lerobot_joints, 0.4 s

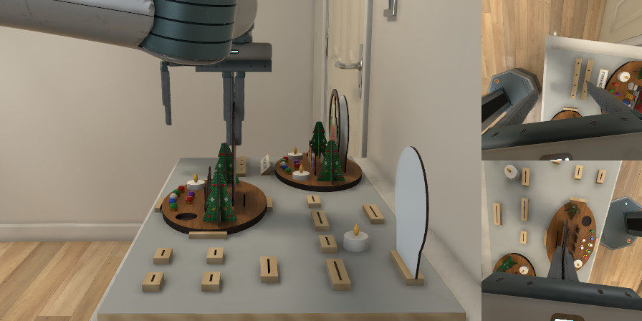R joints 77 33 -75 99 -99 100 -1, 616 -160 144, -2 0 -100, -91 42 2, 3. L joints 83 27 -85 91 -96 92 -37, 649 122 135, 0 0 -100, 98 -17 0, 128. Torso joints 714. Camera 247 -1041 343, 39 89 -24, 92 -40 -2
{"right_j1.pos": 77.4, "right_j2.pos": 32.9, "right_j3.pos": -75.1, "right_j4.pos": 99.0, "right_j5.pos": -98.6, "right_j6.pos": 99.5, "right_j7.pos": -1.3, "right_grip.pos": 2, "left_j1.pos": 83.3, "left_j2.pos": 27.3, "left_j3.pos": -84.6, "left_j4.pos": 90.7, "left_j5.pos": -96.1, "left_j6.pos": 92.5, "left_j7.pos": -37.0, "left_grip.pos": 100, "t1.pos": 714.0}

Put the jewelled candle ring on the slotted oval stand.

{"right_j1.pos": 76.7, "right_j2.pos": 33.0, "right_j3.pos": -75.6, "right_j4.pos": 100.1, "right_j5.pos": -100.0, "right_j6.pos": 98.8, "right_j7.pos": -0.4, "right_grip.pos": 0, "left_j1.pos": 83.3, "left_j2.pos": 27.2, "left_j3.pos": -84.6, "left_j4.pos": 90.7, "left_j5.pos": -96.1, "left_j6.pos": 92.5, "left_j7.pos": -37.0, "left_grip.pos": 100, "t1.pos": 713.9}
